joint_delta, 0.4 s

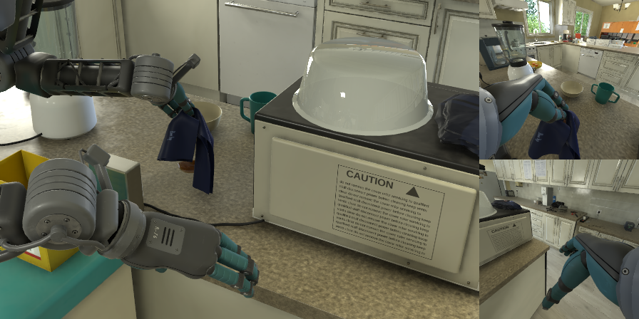R joints 24 25 -31 101 46 -58 24, 559 -50 1182, -6 49 -87, 95 30 10, 96, tips 15 -12 123, 21 106 124, 4 106 125, -13 107 122. L joints -33 -1 6 132 -52 -113 141, 194 444 1112, 21 54 -81, 88 -47 -9, 0, tips 16 -38 125, 27 -48 125, 3 -49 126, -13 -47 121. Torso joints 723. Camera 903 -564 1699, -43 75 -50, 87 50 0

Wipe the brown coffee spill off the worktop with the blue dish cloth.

R500500500499499501500500 L400496622545630505572501t502476491i493512495m502508495r500500501
